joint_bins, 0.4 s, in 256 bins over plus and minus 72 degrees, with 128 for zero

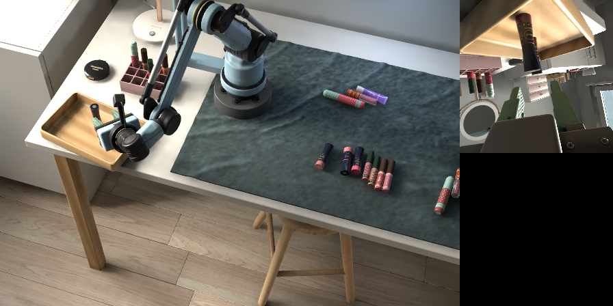R joints 17 39 139 -60 112 -78, 276 -267 117, -59 -66 -46, 74 -67 0, 40. Camera 1187 326 1327, -59 -18 -79, -31 95 1

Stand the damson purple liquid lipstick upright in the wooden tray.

128 117 115 128 128 128 108
